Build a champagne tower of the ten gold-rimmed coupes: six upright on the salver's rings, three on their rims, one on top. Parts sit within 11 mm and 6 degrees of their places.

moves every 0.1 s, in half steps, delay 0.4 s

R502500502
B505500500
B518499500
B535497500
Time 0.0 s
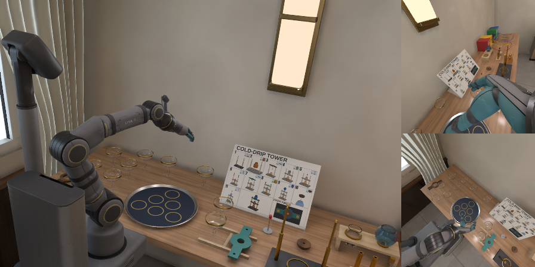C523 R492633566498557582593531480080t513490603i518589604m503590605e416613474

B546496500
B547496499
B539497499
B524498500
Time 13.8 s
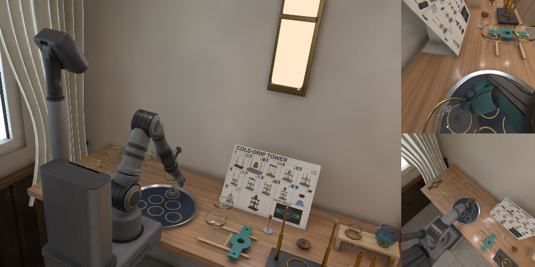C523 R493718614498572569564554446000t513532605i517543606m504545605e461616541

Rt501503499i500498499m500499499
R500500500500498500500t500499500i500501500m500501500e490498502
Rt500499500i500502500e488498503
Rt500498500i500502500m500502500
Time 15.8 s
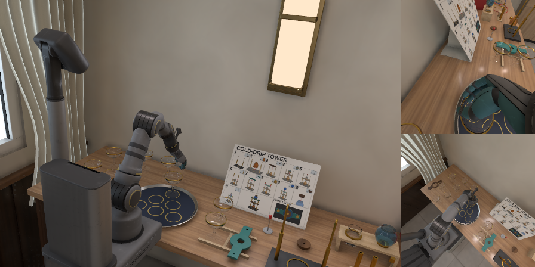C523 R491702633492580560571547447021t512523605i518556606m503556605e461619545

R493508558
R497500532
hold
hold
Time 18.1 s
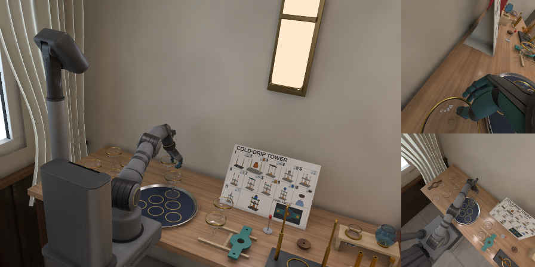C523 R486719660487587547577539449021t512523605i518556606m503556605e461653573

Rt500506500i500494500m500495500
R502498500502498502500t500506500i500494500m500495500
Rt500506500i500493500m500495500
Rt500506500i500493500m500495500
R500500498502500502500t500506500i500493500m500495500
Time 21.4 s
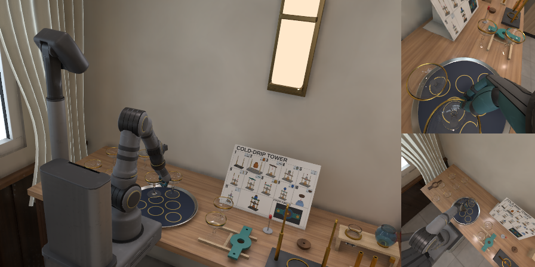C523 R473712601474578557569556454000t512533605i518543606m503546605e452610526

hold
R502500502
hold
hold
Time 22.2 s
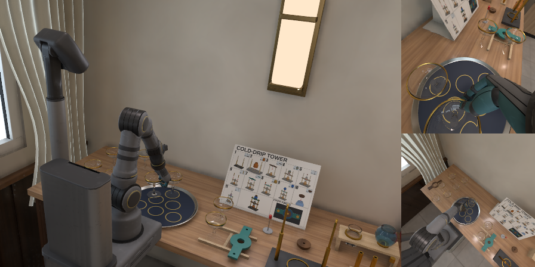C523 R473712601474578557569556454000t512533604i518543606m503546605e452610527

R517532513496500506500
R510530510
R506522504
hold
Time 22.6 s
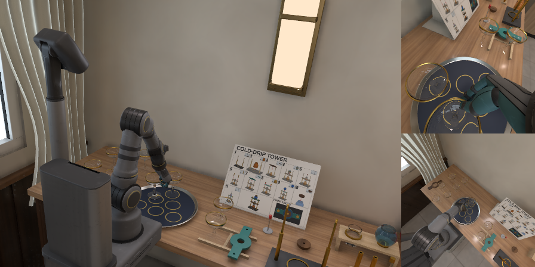C523 R474714602473578556568556454000t512533604i518543606m503546605e453610528

R502504500
hold
hold
hold
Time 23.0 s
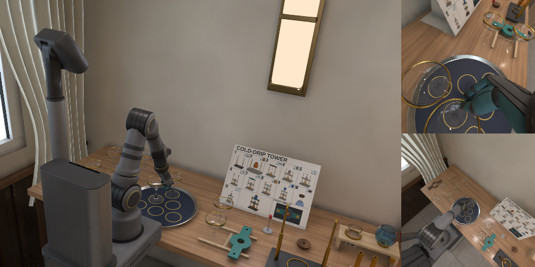C523 R476719603472579555567557453000t512533604i518543606m503546605e457612533

R500500500t503510497i499495498m500498499
Rt501503499i500498499m500499500
R500500500500498500500t500499500i500501500m500501500
Rt500499500i500502500m500502500
R502500500t500499500i500502500m500503500
R502500500500498502500t500498500i500503500m500503500
Rt501495499i500507500m500506500
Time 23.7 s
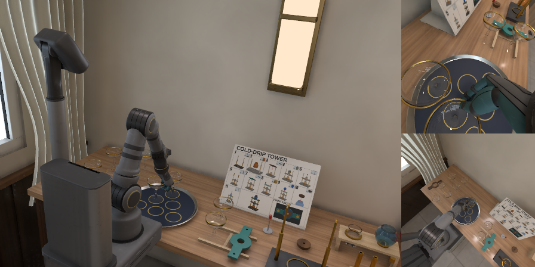C523 R476719603472579555567557453000t512533604i518543605m503546605e457613534

R502496500500498500500t501491500i500511500m500508501
R504488498t501493500i500509500m500505501
R506474496m500503500
R506454494500498500500t500499500
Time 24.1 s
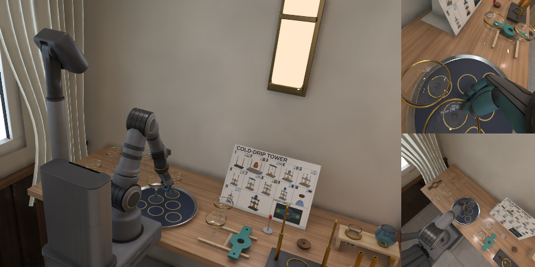C523 R476719603471579554568557454004t512530605i518545605m503549605e458613534

R500438492
R470434493498492500500
R434438493494486498500
R400450495490478496500
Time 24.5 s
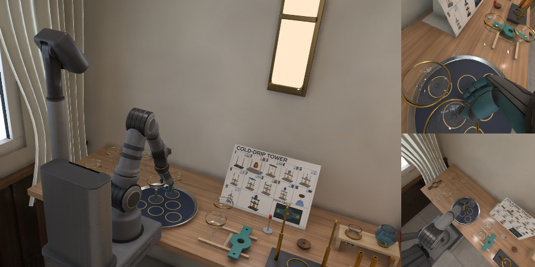C523 R476717603471579554568557454020t513523604i518555605m503555605e457612532

R384460493490474496500
R376476494488470497500
R372490494488468495500
R372506494488466495500
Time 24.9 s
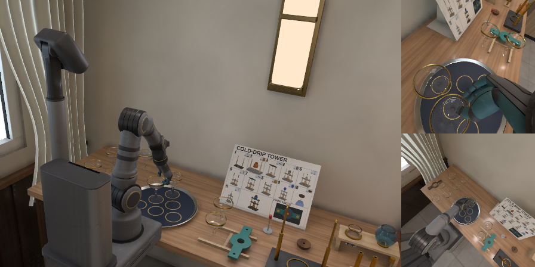C523 R472707602469579552570556456020t513523604i518556605m503556605e451609525

R372516494488466495500
R374522494488466495500
R374524494488466493500e509512558
R372524494490468492500e507518570
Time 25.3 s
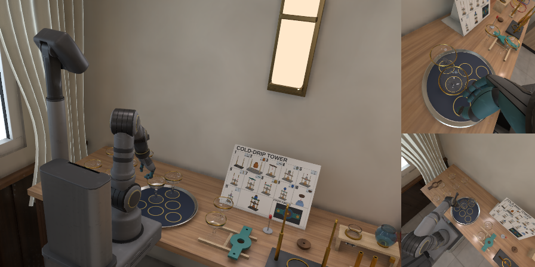C523 R450702600464584541579551465020t513523604i518556605m503556605e446609521

R374522494492472492500
R382516493494476494500
R394512493494480496500
R420506494496486498500
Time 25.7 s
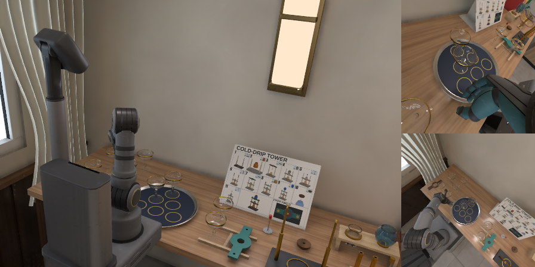C523 R427705598461588526587545479020t513523604i518556605m503556605e446610527

R446502496498492498500
R474500497
R490498498500498500500
hold
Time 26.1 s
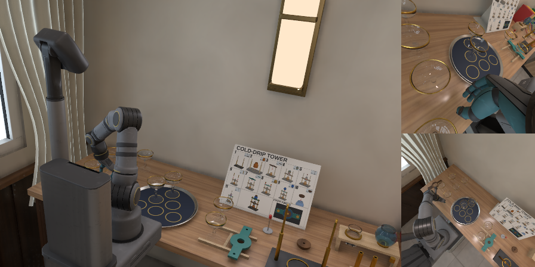C523 R406709597461591516591540491020t513523604i518556605m503556605e445614540

hold
hold
hold
hold
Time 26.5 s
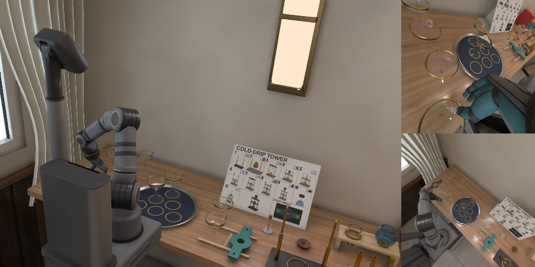C523 R398709596462591513592539494020t513523604i518556605m503556605e442616544

R504500502
hold
hold
R502498500
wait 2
R502510502
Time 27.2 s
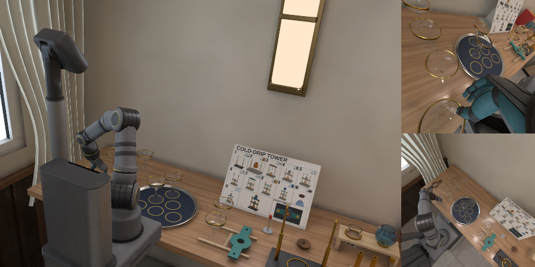C523 R399709596462591513592539494020t513523604i518556605m503556605e442616544

R500524504
R496544504
R492554502500498500500
R492550502
R494536500
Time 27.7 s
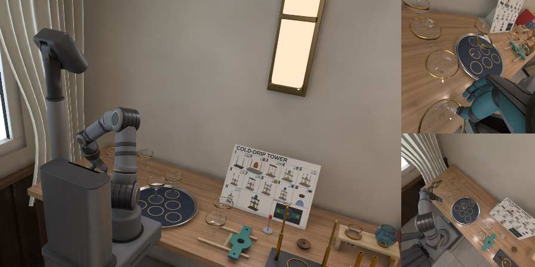C523 R399710596462591513592539494020t513523604i518556605m503556605e442616544

R498518500
hold
hold
hold
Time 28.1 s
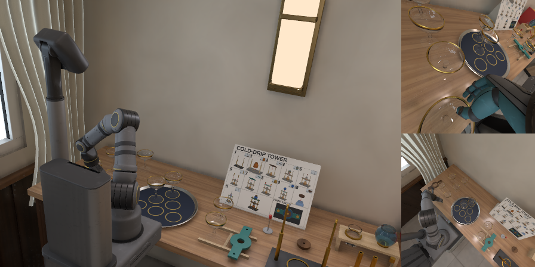C523 R397718597462592513592539495020t513523604i518556605m503556605e441619549

Rt500505500i500495500m500496500
hold
R502500500500500502500t500505500i500494500m500496500
Rt500505500i500494500m500496500
Rt500504500i500494500m500496500
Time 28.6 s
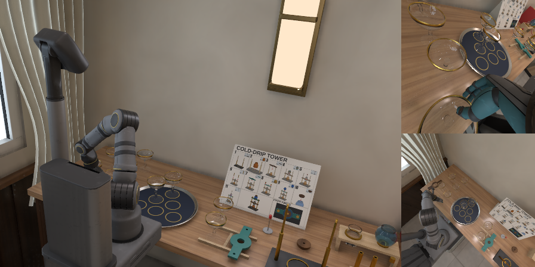C523 R397720597462592513592539495020t513523604i518556605m503556605e440620551

R502498500500500502500t500504500i500494500m500496500
Rt500504500i500494499m500496500
R502498500500500504500t500504500m500496500
Rt500502500i500499499m500495500
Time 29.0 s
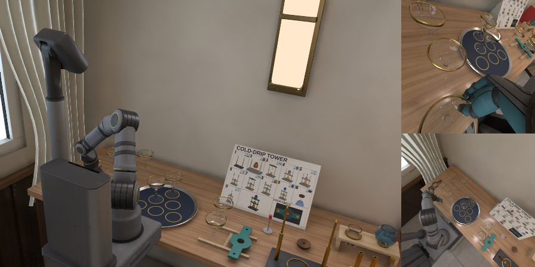C523 R397720597461591513592540495008t513529605i518549606m503551605e440620551

R502498500500500504500t500500499m500495500
R504488500501498514500t500505499i499496499m501500500
R506478500503498522500t501509497i499493498m501500499e531482473
R520462499503500520500t501510497e534474458
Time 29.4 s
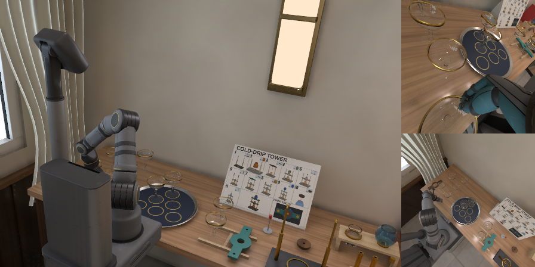C523 R397720597460591513591541495001t513532605i518545606m503546605e441620550

R538452494501504512500
R570454491500510506500m500497498
R600464487500514504500
R619476485500516504500t502510496
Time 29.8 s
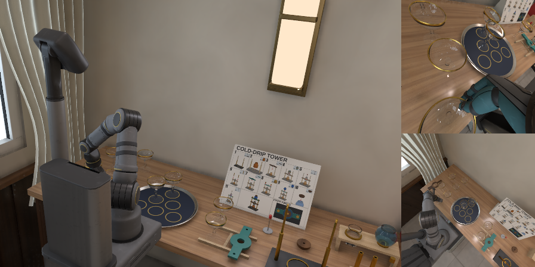C523 R397718597452587513587549496000t513532605i518544606m504546605e443619548

R625480482498518504500t502511496i499493497
R625482482498518504500m500496498
R625484482500520504500
R627494482500518504500
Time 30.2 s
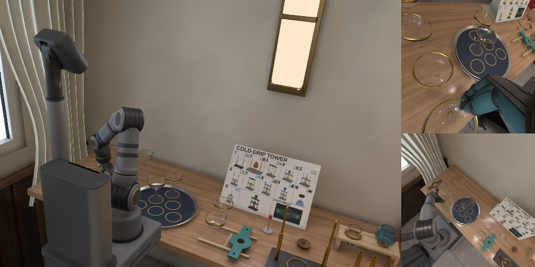C523 R409711595450585517585552491000t512533605i518544606m504546605e447613537

R625506482500518504500m500497499
R613516485500514502500
R600520487500512502500
R574518491500508500500
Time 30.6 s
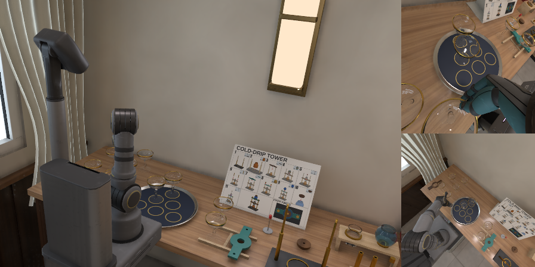C523 R431708593450583522582554481000t512533604i518544605m503546605e445609523

R550514494500506500500
R526508497
R512502499
hold
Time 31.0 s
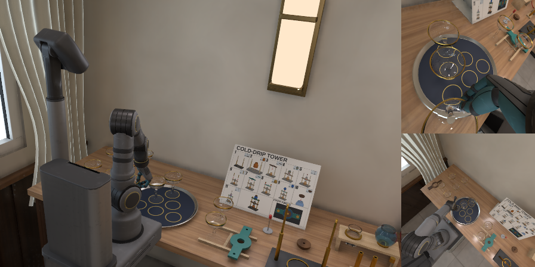C523 R450710590450582527579556475000t512533604i518544605m503546605e446609520

R502498500
hold
R502500500
R506506506498500502500
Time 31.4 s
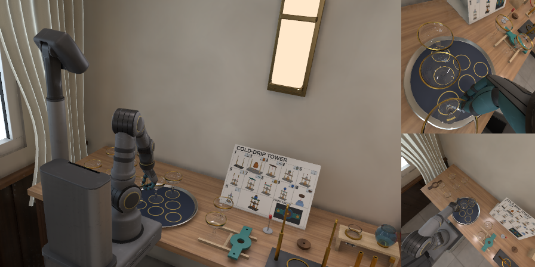C523 R455712590451582528578556473000t512533604i518544605m503546605e448609521

R511514512496500504500
R515526515496500506500
R515532515496500506500
R510532510
R506522504
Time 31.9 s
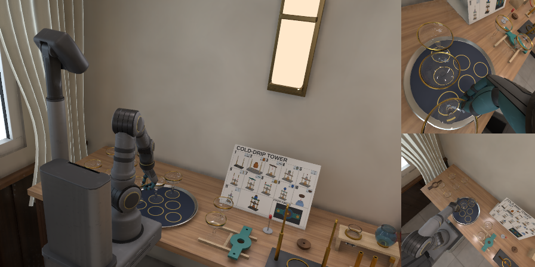C523 R455712590451583528579556473000t512533604i518544605m503546605e448609522

R504512502
R502504500
hold
hold
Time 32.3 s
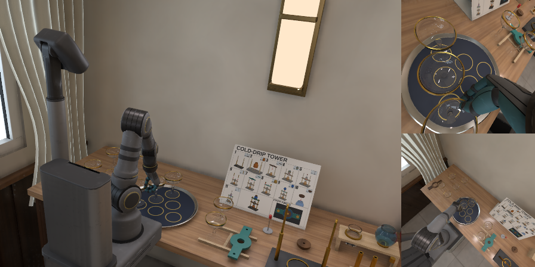C523 R457717592448582525577558472000t512533604i518544605m503546605e454611528

hold
hold
Rt501506498i500496498m500498499
R500500500500502500500t499500500i500499500m500499500
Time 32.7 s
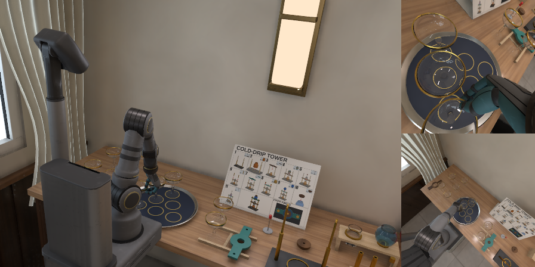C523 R457719592448582526577558472000t512533604i518544605m503546605e456611529

Rt500499500i500501500m500501500
Rt500499500i500502500m500502500
R502500500500502502500t501499500i500503500m500503500
Rt501498500i500504500m500504500
R502498500500502500500t501491499i500510500m500509500
R502496500500502500500m500507500
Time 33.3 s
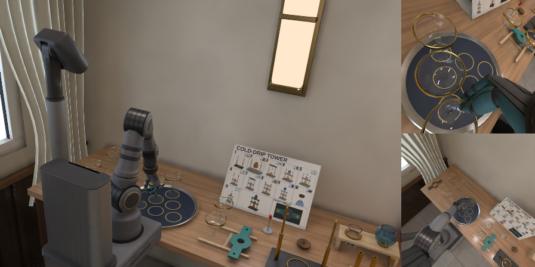C523 R457719592448582526577557471001t512531605i518544606m503546605e455611529

R504488500t500495500
R506476500t500498500
R512452499
R518430503500502498500
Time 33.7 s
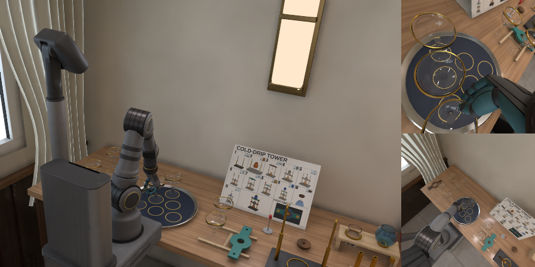C523 R457719592448581526576558470009t513528605i518549605m503551605e455611529

R529418523500506494500
R538420546502510492500
R553442574502512490500
R562470589503516488500
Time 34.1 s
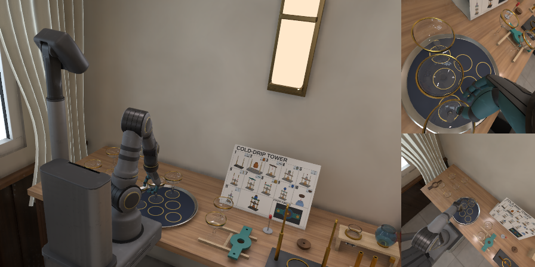C523 R458715592449581527576558470020t513523604i518556605m503556605e453610527

R571494599503518486500e569530571
R573506603503520484500e568538577
R573510603503520484500e560546581
R573514603503520482500e546554584
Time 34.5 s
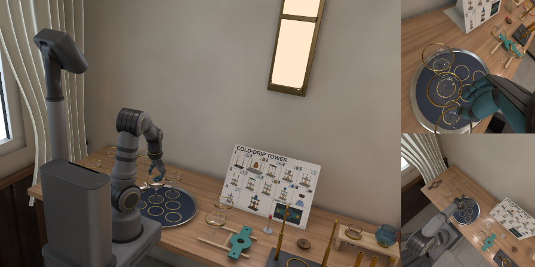C523 R464702599453583530577555467020t513523604i518556605m503556605e452609525

R573518601503518482500e538562584
R571522599503516484500
R566524591503514486500
R558526579503512488500
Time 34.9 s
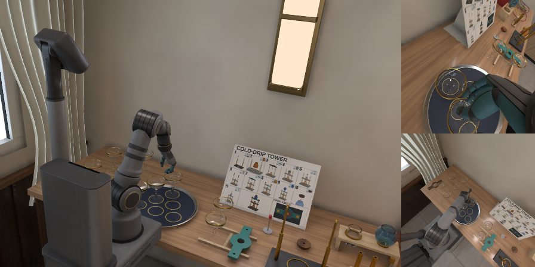C523 R477701617464587535577549459020t513523604i518556605m503556605e463616538

R543520560
R528514541502504494500
R515506521502502498500
hold
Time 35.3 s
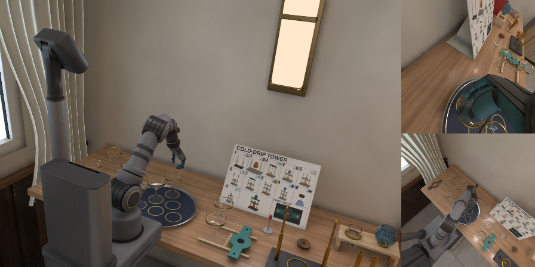C523 R489705634476589539577542451020t513523604i518556605m503556605e469627553

R502500502
hold
hold
hold
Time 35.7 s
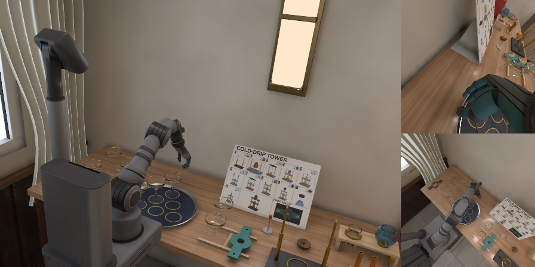C523 R495708643481590540576539449020t513523604i518556605m503556605e470636560

hold
R500500498
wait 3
B500501500
B500508500
B500520500
R496500502 B499534500
